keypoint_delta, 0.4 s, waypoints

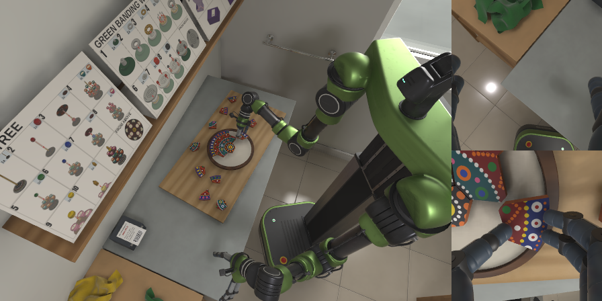R 98 1286 887, 1 100 0, 49 0 87, 31, tips 0 -24 146, 12 25 147, -12 22 147. L -14 1042 114, -56 82 -13, -22 0 98, 126, tips 0 75 145, 12 -74 147, -12 -74 147. Base. Camera 1357, 0 86 51, 100 0 0

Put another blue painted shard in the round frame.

R502509500507500515493500489t500509498i500492498m500492498 L500500500500500500500500500 B500500500
